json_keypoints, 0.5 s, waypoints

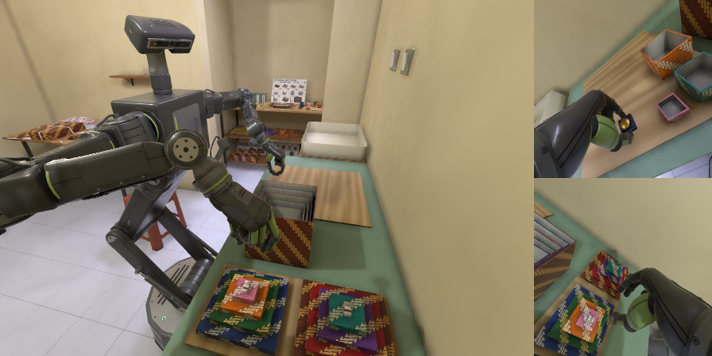R 453 -382 238, -1 0 -100, 100 0 -1, 38, tips 15 20 124, 24 74 126, 6 73 125, -10 40 66, -22 39 60. L 357 270 72, 1 -1 -100, -100 -1 -1, 16, tips 15 -25 125, 15 -69 125, 7 -44 67, -10 -42 59, -22 -41 53. Base. Camera 574 -729 581, -22 85 -47, 97 25 0
{"right": {"points": [453.3, -381.9, 358.4, 423.7, -381.7, 238.6, 481.7, -381.7, 238.3], "thumb": [14.9, 20.3, 124.3], "index": [23.6, 73.5, 125.7], "middle": [6.0, 73.1, 125.3], "ring": [-9.7, 40.1, 66.2], "little": [-21.5, 39.0, 59.7]}, "left": {"points": [356.3, 270.4, 191.9, 338.8, 269.4, 71.8, 375.2, 269.8, 72.0], "thumb": [14.9, -25.1, 124.6], "index": [14.8, -69.2, 125.2], "middle": [6.6, -43.8, 66.5], "ring": [-10.3, -41.6, 59.4], "little": [-21.8, -41.0, 53.5]}, "base": [0.0, 0.0, 0.000]}

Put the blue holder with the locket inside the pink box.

{"right": {"points": [454.6, -382.6, 357.7, 425.0, -382.3, 237.9, 482.7, -382.2, 237.5], "thumb": [15.1, 20.7, 124.3], "index": [23.7, 73.7, 125.5], "middle": [6.0, 73.3, 125.3], "ring": [-9.7, 40.9, 66.2], "little": [-20.5, 39.1, 59.7]}, "left": {"points": [359.4, 186.0, 189.6, 348.7, 185.0, 69.6, 370.5, 185.1, 69.7], "thumb": [15.5, -30.8, 123.6], "index": [15.9, -64.1, 124.5], "middle": [6.5, -43.8, 67.1], "ring": [-10.5, -41.7, 59.3], "little": [-21.2, -40.1, 54.0]}, "base": [0.1, 0.0, 0.000]}
